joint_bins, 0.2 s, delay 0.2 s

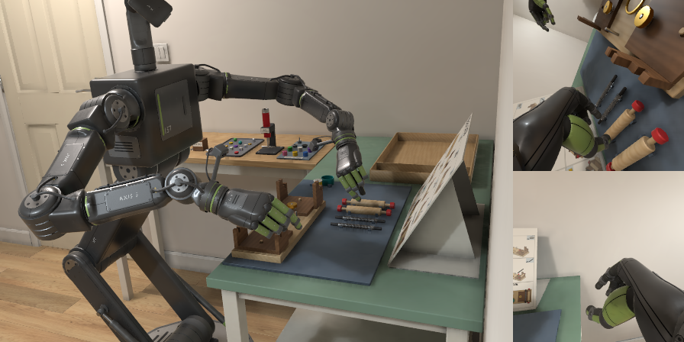R joints 14 63 -15 110 34 -35 75, 562 -340 175, 55 46 -70, 82 -44 36, 19, tips 15 23 124, 16 71 126, 7 44 74, -10 40 66, -22 39 59. L joints 77 40 -91 83 98 -36 -66, 591 117 68, 47 0 -88, 0 100 0, 18, tips 15 -24 124, 15 -70 125, 6 -44 74, -10 -40 66, -21 -39 60. Torso joints 405. Base. Camera 927 -1214 608, -41 85 -31, 91 41 -9

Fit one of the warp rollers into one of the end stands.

128 128 128 128 128 128 128 50 128 128 128 128 128 128 128 128 128 128 128 128 128 128 128 128 128 128 128 128 128 128 48 128 128 128 128 128 128 128 128 128 128 128 128 128 128 128 128 128 128 128
